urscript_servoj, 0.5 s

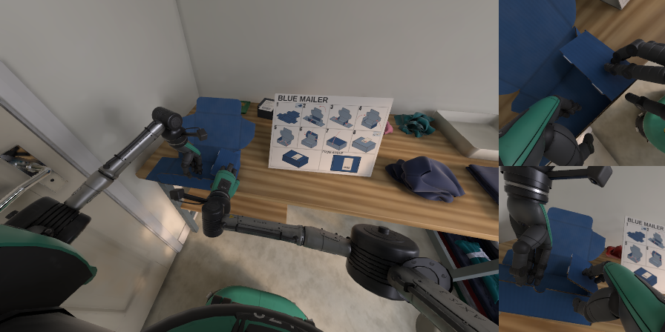R joints 51 -1 -91 89 -18 -79 114, 442 207 853, 42 38 -82, 91 -20 37, 51, tips 18 42 123, 22 107 124, 4 109 122, -12 108 121, -21 38 54. L joints 34 46 -24 96 52 -100 14, 448 316 863, -55 7 -83, -83 10 55, 58, tips 23 -34 116, 21 -106 124, 2 -108 126, -13 -107 122, -28 -103 103. Torso joints 276. Base. Head 12 42. Camera 120 17 1329, 66 15 -74, 21 -98 -2
servoj([0.8945, -0.0133, -1.5854, 1.5495, -0.3162, -1.3798, 1.9961]) # right
rq_move(119) # right
set_thumb([0.018, 0.042, 0.123]) # right
set_index([0.022, 0.107, 0.124]) # right
set_middle([0.004, 0.109, 0.122]) # right
set_ring([-0.012, 0.108, 0.121]) # right
set_little([-0.021, 0.038, 0.054]) # right
servoj([0.5906, 0.8068, -0.4247, 1.6674, 0.9033, -1.7494, 0.2424]) # left
rq_move(102) # left
set_thumb([0.023, -0.034, 0.116]) # left
set_index([0.021, -0.106, 0.124]) # left
set_middle([0.002, -0.108, 0.126]) # left
set_ring([-0.013, -0.107, 0.122]) # left
set_little([-0.028, -0.103, 0.103]) # left
set_torso([0.276])
set_base([0.000, 0.000, 0.0000])
set_head([0.2098, 0.7413])

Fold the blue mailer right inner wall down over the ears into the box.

servoj([0.8894, -0.0110, -1.5808, 1.5319, -0.2937, -1.3523, 1.9983]) # right
rq_move(178) # right
set_thumb([0.017, 0.047, 0.121]) # right
set_index([0.019, 0.107, 0.123]) # right
set_middle([0.003, 0.099, 0.130]) # right
set_ring([-0.013, 0.105, 0.122]) # right
set_little([-0.021, 0.038, 0.055]) # right
servoj([0.3180, 0.9811, -0.1496, 2.0222, 0.9495, -1.5584, 0.3593]) # left
rq_move(103) # left
set_middle([0.002, -0.109, 0.125]) # left
set_ring([-0.012, -0.107, 0.121]) # left
set_little([-0.028, -0.104, 0.102]) # left
set_base([0.000, 0.000, 0.0001])
